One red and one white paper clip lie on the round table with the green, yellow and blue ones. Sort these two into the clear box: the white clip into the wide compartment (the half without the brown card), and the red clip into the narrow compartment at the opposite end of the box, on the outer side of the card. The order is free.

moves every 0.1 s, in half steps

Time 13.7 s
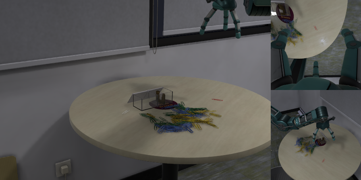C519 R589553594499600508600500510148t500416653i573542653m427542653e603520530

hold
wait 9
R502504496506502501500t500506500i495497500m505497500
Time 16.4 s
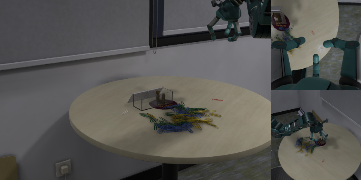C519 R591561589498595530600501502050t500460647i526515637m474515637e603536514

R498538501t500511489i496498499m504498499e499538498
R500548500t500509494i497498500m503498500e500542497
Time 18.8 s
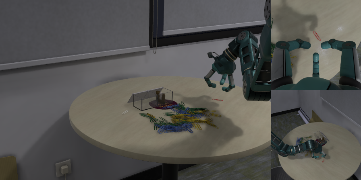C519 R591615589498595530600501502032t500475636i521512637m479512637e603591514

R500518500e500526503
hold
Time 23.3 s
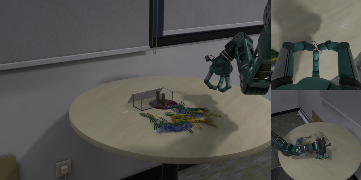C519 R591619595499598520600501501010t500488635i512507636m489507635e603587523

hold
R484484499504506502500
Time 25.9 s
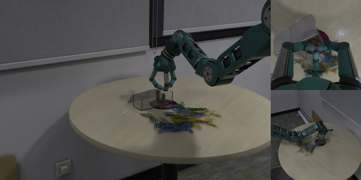C519 R530618590500600500592500460010t500487635i512507636m489507635e572579525

Rt500491502i507504501m493504501
Rt500494501m494504501
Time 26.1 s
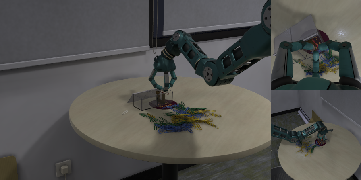C519 R530618590500600500592500460020t500481637i516509636m484509636e572579525

hold
hold
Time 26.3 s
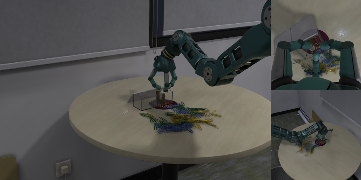C519 R530618590500600500592500460027t500478637i519511637m481511636e572579525

hold
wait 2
R497486495504498502500t500498500i502501500m498501500
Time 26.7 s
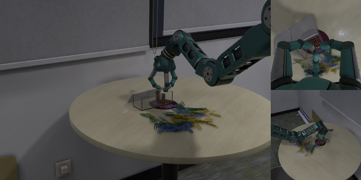C519 R530618590500600500592500460027t500478637i519511637m481511636e572579525

R490474490509494506500
R484470484517488510500
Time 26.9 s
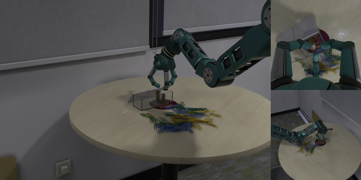C519 R529615589498600503592503462030t500477637i520512637m480512636e572580524

R481474479524482513500
R477478477526480513500
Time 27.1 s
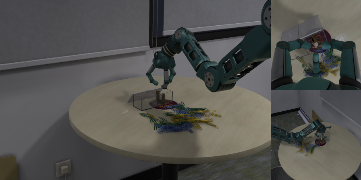C519 R527612587493599512594511468031t500476637i521512637m479512637e573584521

R474482474525480512500
R468484469521478509500
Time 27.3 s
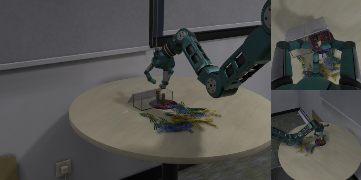C519 R524610585487597521596518477031t500476637i521512637m479512637e573588517

R461486466516474506500
R454490462510468500500
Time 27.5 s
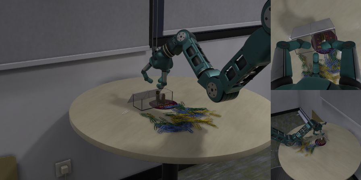C519 R520608581482595526597521487031t500476637i521512637m479512637e573590514

R450494457505466497500
R447498456504464495500
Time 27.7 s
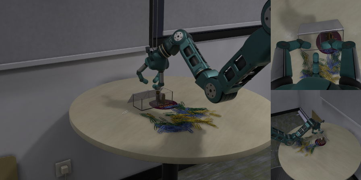C519 R514607577480595526598520500031t500476637i521512637m479512637e571590513

R448502458503464493500
R447506456504464495500
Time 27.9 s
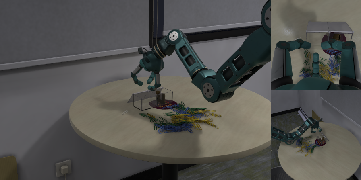C519 R508608572480595524597517514031t500476637i521512637m479512637e568589512

R447510456505466497500
R450516457507466495500
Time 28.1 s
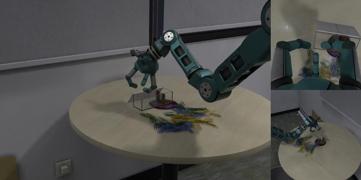C519 R503609567478595523595516527031t500476637i521512637m479512637e566588511

R451522459507466495500
R457526464505468497500
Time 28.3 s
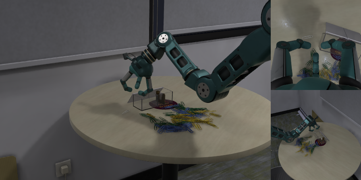C519 R497611563477595523591513539031t500476637i521512637m479512637e563588510

R468528471503474498500
R479528481502484499500
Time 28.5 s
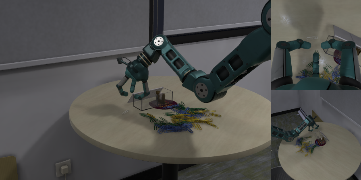C519 R493614560476594522587511549031t500476637i521512637m479512637e562588509

R488526489502490499500
R495516496
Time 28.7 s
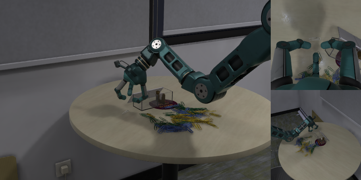C519 R492617558475594522585510552031t500476637i521512637m479512637e561588508

hold
hold
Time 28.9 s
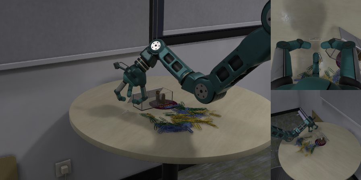C519 R492618558475594522584510553031t500476637i521512637m479512637e561588508

hold
R493512505491500491500
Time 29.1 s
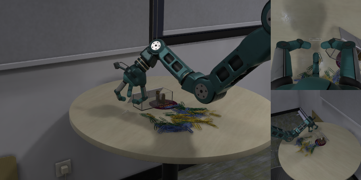C519 R492618558476595521585510552031t500476637i521512637m479512637e561588508

R485526510483500483500
R480534514478502476500
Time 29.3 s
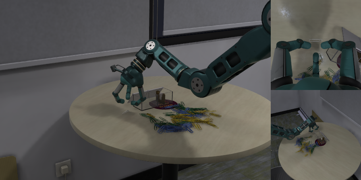C519 R490621559483598514585507552031t500476637i521512637m479512637e558584511

R480538514477502475500
R485534510481500477500
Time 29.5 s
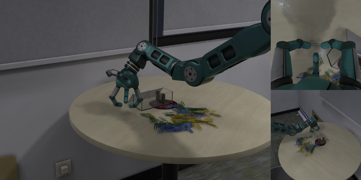C519 R488626561493600505586503551031t500476637i521512637m479512637e553576516

R490530507485500482500
R497526502490500490500
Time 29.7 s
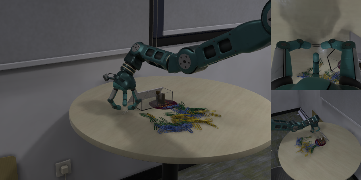C519 R487628561499600500586501551031t500476637i521512637m479512637e548566521

R500522500
R502522499
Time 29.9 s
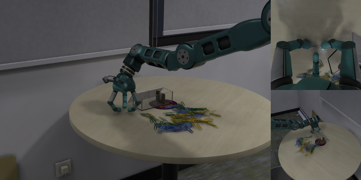C519 R487631561500600500586500551031t500476637i521512637m479512637e547562522

R502518499
R502512499
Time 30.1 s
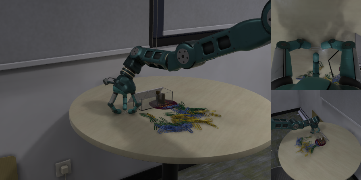C519 R487632561499600500586501551031t500476637i521512637m479512636e547562522

hold
R500504500t500499500
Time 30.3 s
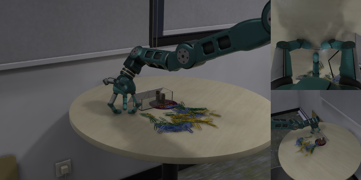C519 R487632561499600500586501551031t500476637i521512637m479512636e547562522

hold
Rt500499500
Rt500502500i499499500m501499500
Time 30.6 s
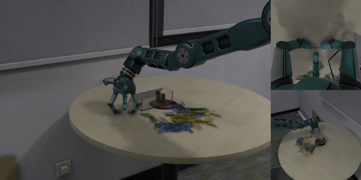C519 R487632561499600500586501551031t500476636i521512636m479512636e546562522

Rt500505500i496498500m504498500
hold
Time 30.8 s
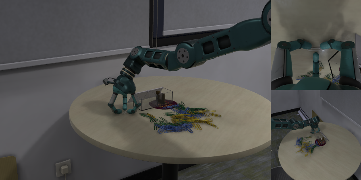C519 R487632561499600500586501551026t500479636i519511636m481511636e546562522

Rt500504500i496498500m504498500
Rt500503500i496498500m504498500
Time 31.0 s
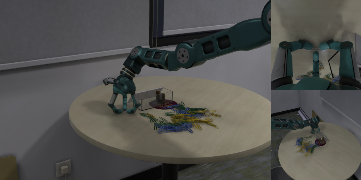C519 R487632561499600500586501551022t500481636i517510636m483510636e546562522

Rt500503500i496498500m504498500
Rt500503500i496498500m504498500
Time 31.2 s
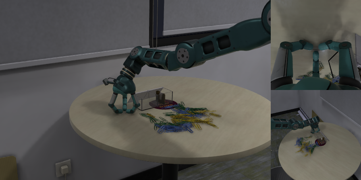C519 R487632561499600500586501551017t500483636i514508636m486508636e546562522

Rt500504500i496498500m504498500
Ri496498501m504498501
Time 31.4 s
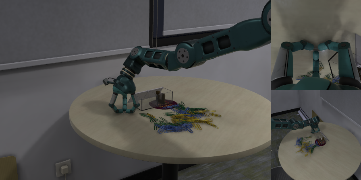C519 R487632561499600500586501551014t500485636i513508636m486508636e546562522

Rt500504500i501500500m499500500
Rt500502500i499500500m501500500
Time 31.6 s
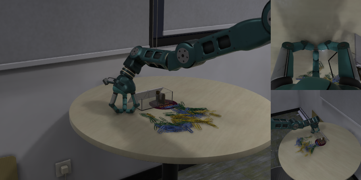C519 R487632561499600500586501551013t500486637i513507637m486508637e546562522

Rt500501498i497498497m503498497
Rt500503497i494496496m507496496
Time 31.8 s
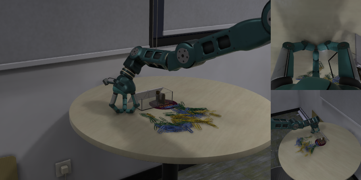C519 R487632561499600500586501551011t500487636i511507636m487508636e546562522

Rt500504497i492496495m508496495
hold
